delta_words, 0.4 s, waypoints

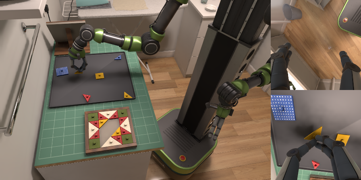R -289 796 902, 0 100 0, 90 0 44, 0, tips 0 -6 145, 12 7 146, -12 4 146. L 438 849 539, -12 90 -42, 55 41 73, 126, tips 0 75 145, 12 -74 147, -12 -74 147. Base. Camera 870, 3 73 68, 100 -5 0

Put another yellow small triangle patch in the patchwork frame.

R right 69 up 9 near 94 ccw 25 open 1t500503498i500496499m500498499 L tipaway 0 B500500500
